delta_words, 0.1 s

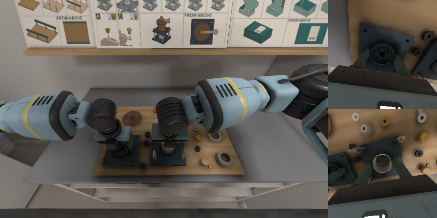R 19 416 230, 0 97 22, 100 0 0, 64. L -175 460 225, 0 100 0, 100 0 1, 68. Base. Head 0 46. Camera 1351, 0 72 70, 100 0 0

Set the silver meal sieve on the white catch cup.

R right 19 up 24 away 5 tipaway 0 open 10 L right 0 tipaway 0 close 10 B500500500 E500499
